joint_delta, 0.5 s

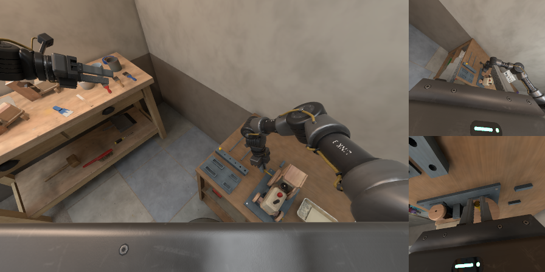R joints 70 12 -130 60 -71 7 -83, 442 -321 852, -34 -36 -87, 72 -69 0, 14. L joints 92 73 -80 108 -42 24 -54, 557 315 1334, 44 -75 -50, -43 -66 61, 70. Torso joints 937. Base. Head 0 55. Camera 122 -1 1622, 57 0 -82, 0 -100 0

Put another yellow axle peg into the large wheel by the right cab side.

R493492495484497506495493 L500500500499500501499500 B500500500
